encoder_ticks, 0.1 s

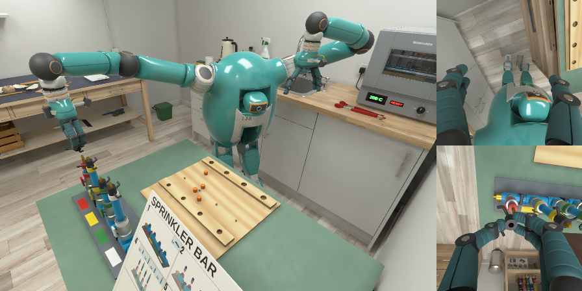R joints 60 109 -51 49 108 -98 -68, 308 -741 237, 5 3 -100, 86 51 6, 10, tips 0 -14 144, 12 14 146, -12 14 146. L joints 122 61 -63 114 -55 102 -3, 325 97 330, 0 0 -100, 0 -100 0, 126, tips 0 75 145, 12 -74 147, -12 -74 147. Torso joints 467. Base. Camera 1057 -547 635, -79 31 -53, 36 93 2
2735,3285,1468,2605,3282,933,1279,10,0,-14,144,12,14,146,-12,14,146,3436,2738,1329,3348,1421,3203,2017,126,0,75,145,12,-74,147,-12,-74,147,467,0,0,2048

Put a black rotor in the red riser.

2745,3268,1477,2574,3251,924,1260,0,0,-7,142,12,9,144,-12,10,144,3437,2739,1329,3349,1421,3203,2017,126,0,75,145,12,-74,147,-12,-74,147,467,0,0,2048
